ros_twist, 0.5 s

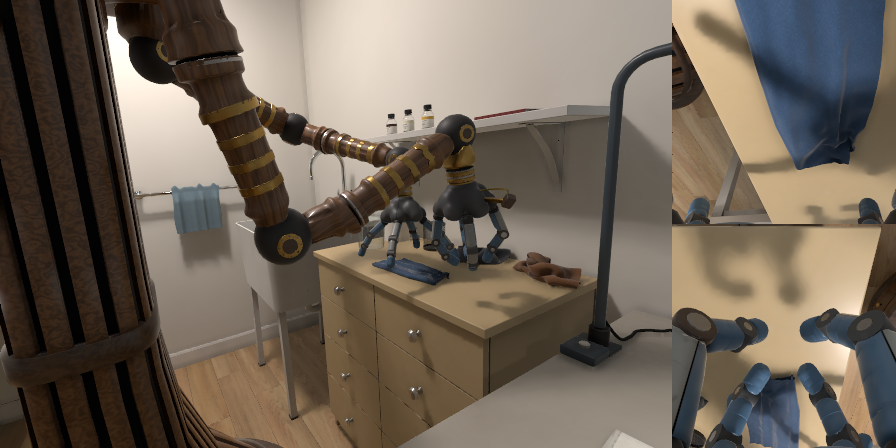R 635 -272 254, 17 0 -99, -69 71 -12, 48, tips 0 -34 178, 34 0 179, 0 34 178, -34 0 179. L 640 -42 202, -5 -9 -100, 83 55 -9, 195, tips 0 137 159, 138 0 162, 0 -138 162, -139 0 162. Base. Camera 0 -781 494, 48 86 -18, 86 -50 -7

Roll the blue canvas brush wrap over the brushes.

right_twist: {linear: {x: 0.000, y: 0.000, z: 0.000}, angular: {x: 0.00, y: 0.00, z: 0.00}}
right_gripper: {position: 0.049}
right_thumb: {thumb_x: 0.000, thumb_y: 0.000, thumb_z: 0.000}
right_index: {index_x: 0.000, index_y: 0.000, index_z: 0.000}
right_middle: {middle_x: 0.000, middle_y: 0.000, middle_z: 0.000}
right_ring: {ring_x: 0.000, ring_y: 0.000, ring_z: 0.000}
left_twist: {linear: {x: -0.004, y: 0.061, z: 0.018}, angular: {x: 0.07, y: -0.07, z: -0.58}}
left_gripper: {position: 0.195}
left_thumb: {thumb_x: 0.000, thumb_y: 0.000, thumb_z: 0.000}
left_index: {index_x: 0.000, index_y: 0.000, index_z: 0.000}
left_middle: {middle_x: 0.000, middle_y: 0.000, middle_z: 0.000}
left_ring: {ring_x: 0.000, ring_y: 0.000, ring_z: 0.000}
cmd_vel: {linear: {x: 0.000, y: 0.000}, angular: {z: 0.000}}
